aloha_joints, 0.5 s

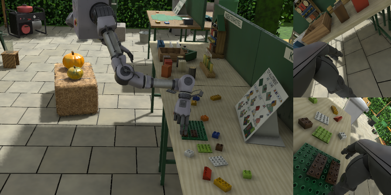R joints 6 42 73 6 -96 107, 352 -678 46, -1 1 -100, -46 -89 0, 96, tips 15 -12 123, 26 106 124, 5 101 126, -11 40 66, -27 37 59. L joints -39 59 111 24 -30 37, 344 484 25, 0 0 -100, -100 0 0, 96, tips 15 12 123, 26 -105 124, 5 -106 125, -16 -106 122, -40 -102 103. Torso joints 490. Base. Camera -286 -1948 819, 30 87 -40, 95 -31 4
[-0.685, 1.027, 1.930, 0.418, -0.523, 0.647, 1.00, 0.015, 0.012, 0.123, 0.026, -0.105, 0.124, 0.005, -0.106, 0.125, -0.016, -0.106, 0.122, -0.040, -0.102, 0.103, 0.113, 0.725, 1.282, 0.112, -1.668, 1.860, 1.00, 0.015, -0.012, 0.123, 0.026, 0.106, 0.124, 0.005, 0.101, 0.126, -0.011, 0.040, 0.066, -0.027, 0.037, 0.059, 0.490, 0.000, 0.000, 0.000]

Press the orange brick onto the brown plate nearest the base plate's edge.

[-0.685, 1.029, 1.929, 0.419, -0.522, 0.647, 1.00, 0.015, 0.012, 0.123, 0.026, -0.105, 0.124, 0.005, -0.106, 0.125, -0.016, -0.106, 0.122, -0.040, -0.102, 0.103, 0.129, 0.711, 1.303, 0.088, -1.676, 1.821, 0.79, 0.015, 0.003, 0.125, 0.024, 0.091, 0.125, 0.005, 0.091, 0.125, -0.011, 0.040, 0.066, -0.027, 0.037, 0.059, 0.490, 0.000, 0.000, 0.000]
